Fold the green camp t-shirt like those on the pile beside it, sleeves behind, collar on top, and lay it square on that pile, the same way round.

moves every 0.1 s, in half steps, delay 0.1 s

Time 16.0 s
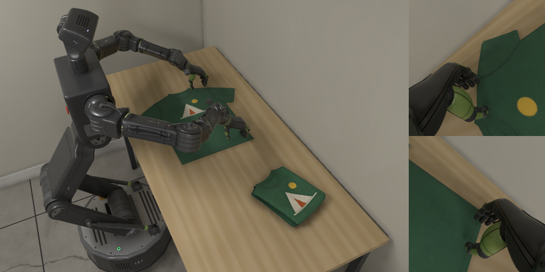C545 R525805556500600499591500541052t515514624i521580626m504580625r488581622l473583609e477728479 L481805653500600500409500459052t515487625i521420626m504420625r488419622l473417609e388744670

R497512499 L499514496
R497514499 L499512496
R497512499 L499512498
R499508498 L497510499
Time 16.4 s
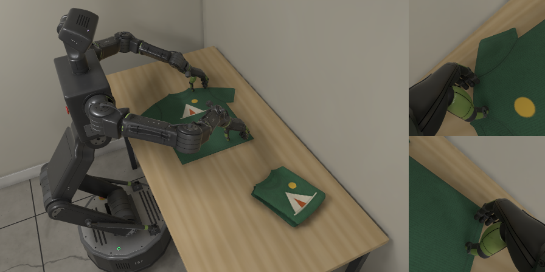C545 R525808556500600500591500541052t515514624i521580626m504580625r488581622l473583609e477729479 L482808652500600500409500459052t515487625i521420626m504420625r488419622l473417609e388745670

R499506498 L497508499
R499504498
hold
hold
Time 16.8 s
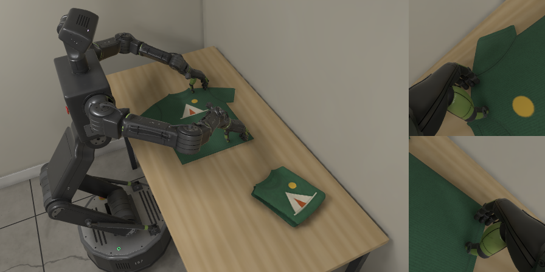C545 R525810556500600500591500541052t515514624i521580626m504580625r488581622l473583609e477731480 L482811652500600500409500460052t515487625i521420626m504420625r488419622l473417609e388746669

R497500499 L500500500
hold
R497500499 L497502499
R499500498
L497500499
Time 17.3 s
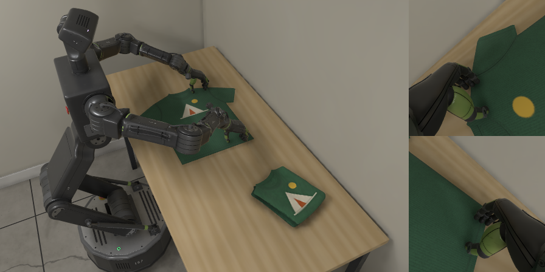C545 R525811556500600500591500541052t515514624i521580626m504580625r488581622l473583609e477731480 L482811652500600500409500459052t515487625i521420626m504420625r488419622l473417609e389747669

hold
hold
R498500501
R497502499t500501500r500495500l500495500 Lt500499500r500505500l500505500
Rt500509500i500496500m500498500r500494500l500494500 L496502498t500491499i500505499m500503499r500506500l500506500
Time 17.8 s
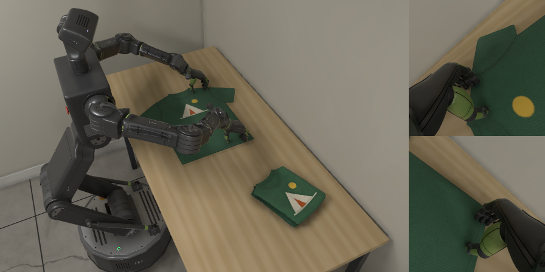C545 R525811556500600500591500541052t515513624i521580626m504580625r488581622l473583609e477731480 L482811652500600500409500459052t515487625i521420626m504420625r488419622l473417609e389747669

R494500499t501518498i500491499m500495499 Lt501480497i500510499m500505499
R493500497t502530493i500484497m500491498r500497500l500497500 L493500497t503467491i500518497m500509498r500503500l500503500
R493500497t503533489i500481496m500488498r500495500l500496500 Lt503464488i500520496m500512498r500504500l500504500
R495500496t502520493m500490499r500493500l500493500 L494500499t502479493m500511499r500507500l500507500
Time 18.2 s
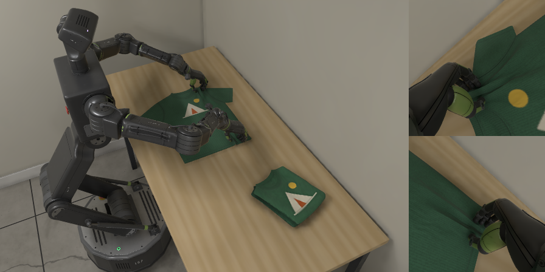C545 R524811555500600500591500541020t516536621i521568624m504573624r488575622l473577609e477731480 L481811652500600500409500460017t517462620i521433624m504427624r488425622l473423609e388747669

R495498496t500502501i500495500r500492500l500492500 L493498497t500495499i500506499r500507500l500507500
R493496497t499492505i500499501m500497501r500492500l500492500 L493496497t499505503i500502500m500501501r500504500l500504500
R493496497t499491505i500500501l500494500 L493498497t498515506i500497501m500498501r499500500l500500499
R493498497t499491504i500502501m500500501r500498500l500498500 L493498497t498521507i500493502m500496502r500498500l500498500
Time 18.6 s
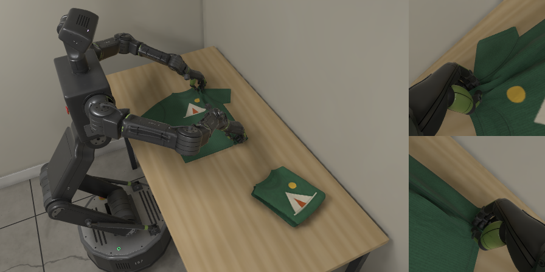C545 R523811555500600500591500541005t517543620i521561623m504565624r488565622l472567610e477731479 L480811651500600500409500459004t517455618i521438623m504434624r488432622l473430609e387747669

Rt499489503i500504501m500501501r500502500l500502500 L493498497i500494502m500499501r500501500l500500499
R494498499t499488503i500505502m500502501r500504500l500504500 Li500496502m500500501r500501500l500501500
R493498497t499492502i500502501m500500501r500501500l500501500 L495500496t500502501i500501501m500503501r500503500l500503500
R493500497t499494502i500501501 L493500497t500492499i500503500m500501500r500505500l500505501
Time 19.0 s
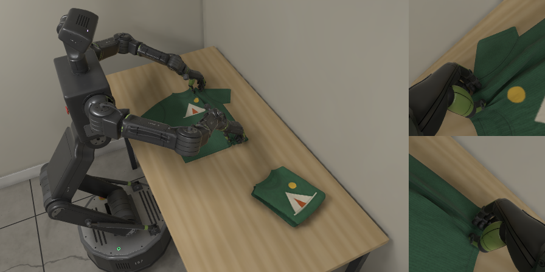C545 R522811555500600500591500541020t515531624i521565625m504566625r488567622l472569610e477731478 L479811651500600500409500459025t515472624i521432625m504432625r487432622l472430609e387747670

R495500496t499500500i500498500m500497500r500497500l500497500 L493502497t501482495i500508497m500504498
R493500497t500508498i500496499m500498499r500494500l500494500 L493502497t503472490i499514495m500507497r500504500l500504500
R493500497t501518494i500491497m500496498 L495500496t503471487i499516495m500509497
R493500497t503528489i499486495m500494497 L495498496t504475486i499515494m500508497r500502500l500502500
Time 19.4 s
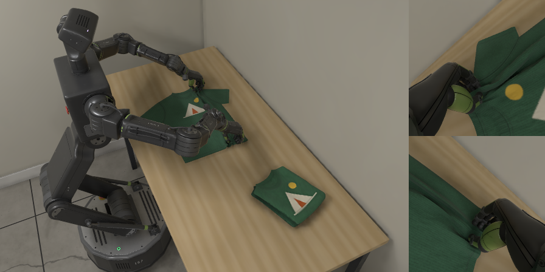C545 R522811554500600500591500541015t515533623i521563625m504564625r488562622l472564610e476731478 L478811651500600500409500459002t516455620i521440623m504437624r488437622l472435609e386747670

R495500496t505532484i499483493m500491497 L493498497t504474485i499517493m500508497r500502500l500502500
R495498496t504528484i499483493m500492497r500499500l500499500 L493498497t504474484i500519492m500509497r500503500l500503500
R493498497t505528483i500481492m500492497r500498500l500498500 L493498497t504473484i500520492
R493498497t505529483i500480492m501491497 L493498497t505473483i500521492m501509497r500502500l500502500
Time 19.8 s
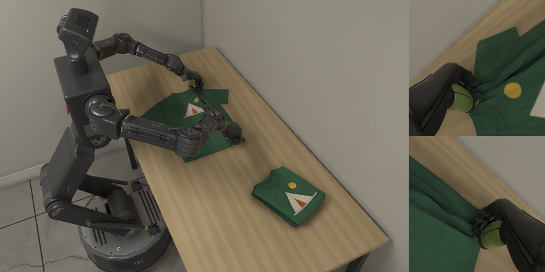C545 R521811554500600500591500541000t516545620i520559624m504561623r488560622l472562610e476732477 L477811650500600500409500459000t517453620i521439624m504440623r488440622l472438609e385747670

R493498497t505528482i499479491m501490496r500497500l500498500 Lt504472482i499522491m501510496r500502500l500502500
R493498497m501490496l500498500 L494500499t504472482i499523491r500502500
Rt505525484i495479491m500489496r500497500l500497500 L493500497l500502500
Lm500510496r500501500
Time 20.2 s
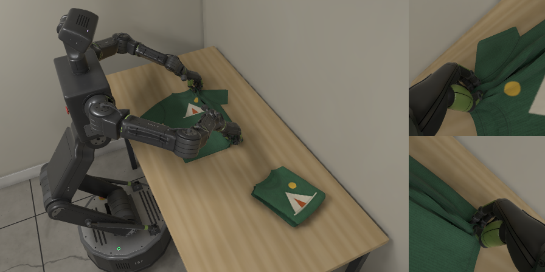C545 R520811553500600500591500541000t516551618i527557624m505560624r488557622l472559610e476732476 L477811650500600500409500459000t518452620i522438625m505441624r488442622l472440609e385747670

R497500499m500488496 Lt504472482i498524490r500501500
Rt505524485i490484493r500498500l500498500 Li499525490
Rm501487495 L498500501m500509497r500501500l500501500
R499500498t506524484i493481491 Lr500501500
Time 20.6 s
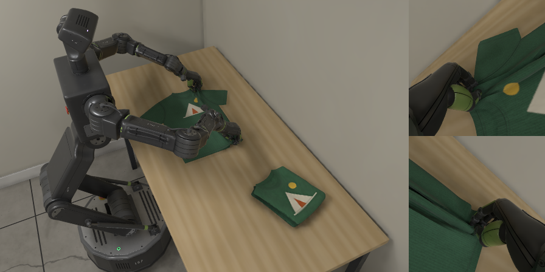C545 R519811553500600500591500541000t513553617i523556624m503561626r488555622l472556610e476732476 L476811649501600500409500460000t517450619i517437625m504443623r488443622l472441609e385747671

Ri500478489m502485493r500498499l501499500 Lt503473483i502526489r500501500
Rt510524484i500477489r500497499 Li502527489m501508496r500501500l500501500
Rl500499500 Lr500501500
Lt500473482m501507496r500502500l500502500
